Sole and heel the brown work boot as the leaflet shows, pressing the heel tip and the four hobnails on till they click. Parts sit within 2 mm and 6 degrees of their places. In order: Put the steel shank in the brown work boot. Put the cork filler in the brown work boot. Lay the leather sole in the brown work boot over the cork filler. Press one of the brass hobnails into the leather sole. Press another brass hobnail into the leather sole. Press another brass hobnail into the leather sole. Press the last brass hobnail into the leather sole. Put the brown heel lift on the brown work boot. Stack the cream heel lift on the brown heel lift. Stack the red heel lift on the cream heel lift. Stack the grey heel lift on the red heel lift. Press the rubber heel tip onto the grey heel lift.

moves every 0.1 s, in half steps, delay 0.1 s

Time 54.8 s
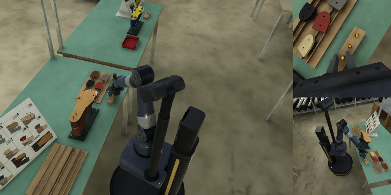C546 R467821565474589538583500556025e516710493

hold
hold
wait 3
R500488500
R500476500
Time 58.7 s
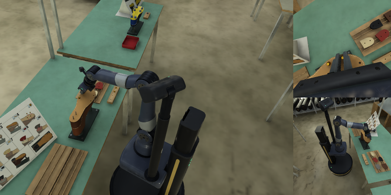C546 R425781527459588522547500588011e521707476

R500502500
R500498500
hold
hold
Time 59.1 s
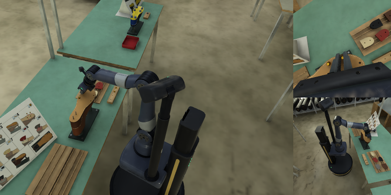C546 R425781527460589522547500588011e521707476

R500500500500500500510
R502500499500500500509
hold
hold
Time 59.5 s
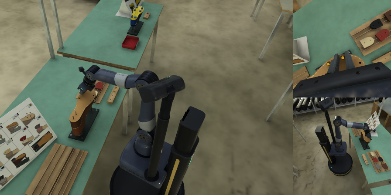C546 R425781526460589522547499588020e521707476

R501500502
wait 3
R501488502
R505474504
R524464525500506500500
R547464549500512500505
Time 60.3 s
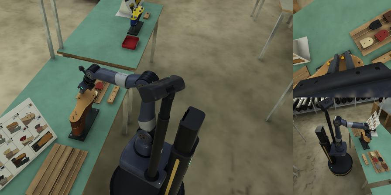C546 R426778527460589522547499588020e521707476

R566478570501518502500
R576498579501522502500
R579516584500524500500
R578528582500524500500
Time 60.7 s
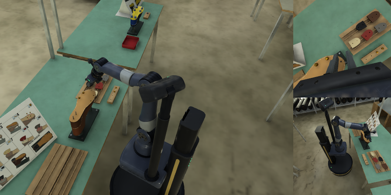C546 R438774541462589526557500582025e526706475

R576540579502524499500
R572548576503524501500
R570560573502524499500
R564568567502522499500
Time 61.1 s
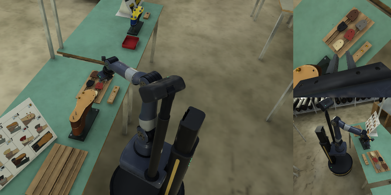C546 R454782558467588533571500571025e525706477

R556580560503522501500
R551588552501524502500
R537588536500522500500
R527586526502518499500
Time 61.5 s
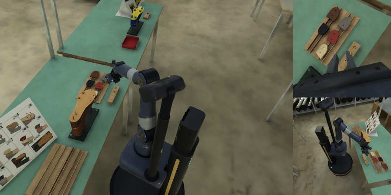C546 R466798571472588538581501558025e522708486

R512564514502510499500
R506540503
R502520499
hold
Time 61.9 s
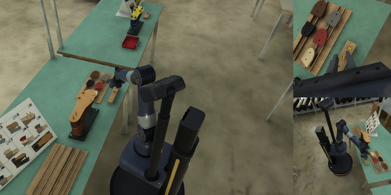C546 R469813575476588541586500551025e517710494

hold
hold
R500508500
R500518500
R500524500
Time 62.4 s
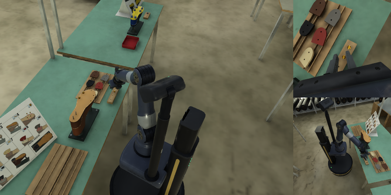C546 R469814575476588541586500551025e517710495

R500526500
R502524499
R502518499
R502510499
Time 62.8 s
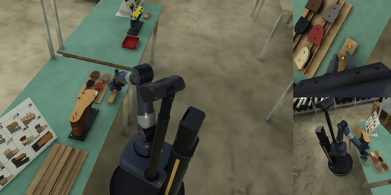C546 R469820575476588541586500551025e515711498

hold
hold
R500498500500500500475
hold
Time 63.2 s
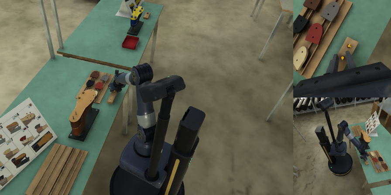C546 R469821575476588541586500551024e515712499

hold
hold
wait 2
R500490500
R500478500
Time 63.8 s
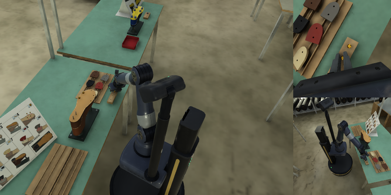C546 R469821575476588541586500551011e515712499

R499464498
R500452496500498500500
R496432489500490500500
R490416478500484500500
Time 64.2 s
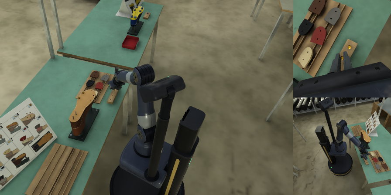C546 R469814575476588541586500551011e517710494

R482410464500480500500
R476408454500478500500
R472416444500478500500
R468422437498478501500
